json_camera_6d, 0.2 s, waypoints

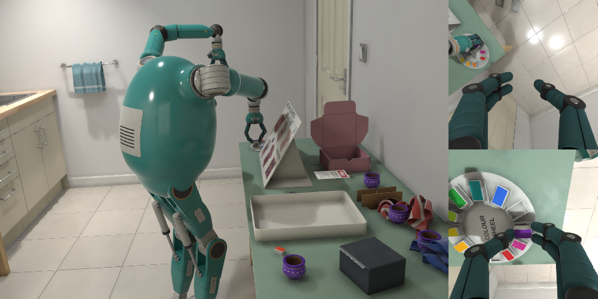R 162 -51 2162, 7 95 29, -100 7 0, 25, tips 0 -22 145, 12 20 146, -12 20 147. L -28 -395 2244, 6 95 30, -80 -13 59, 34, tips 0 26 145, 12 -25 147, -12 -25 147. Base. Camera 660, -7 -95 -30
{"right": {"position": [0.162, -0.051, 2.162], "rotation": [0.017, 0.290, -0.957, -0.998, 0.067, 0.003], "gripper": 0.025, "thumb": [0.000, -0.022, 0.145], "index": [0.012, 0.020, 0.146], "middle": [-0.012, 0.020, 0.147]}, "left": {"position": [-0.028, -0.395, 2.244], "rotation": [-0.599, 0.276, -0.752, -0.799, -0.133, 0.587], "gripper": 0.034, "thumb": [0.000, 0.026, 0.145], "index": [0.012, -0.025, 0.147], "middle": [-0.012, -0.025, 0.147]}, "base": [0.000, 0.000, 0.000]}

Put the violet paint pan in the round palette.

{"right": {"position": [0.163, -0.049, 2.166], "rotation": [0.018, 0.302, -0.953, -0.998, 0.069, 0.003], "gripper": 0.010, "thumb": [0.000, -0.011, 0.142], "index": [0.012, 0.012, 0.144], "middle": [-0.012, 0.012, 0.144]}, "left": {"position": [-0.028, -0.395, 2.244], "rotation": [-0.599, 0.276, -0.752, -0.798, -0.133, 0.587], "gripper": 0.035, "thumb": [0.000, 0.026, 0.145], "index": [0.012, -0.026, 0.147], "middle": [-0.012, -0.025, 0.147]}, "base": [0.000, 0.000, 0.000]}
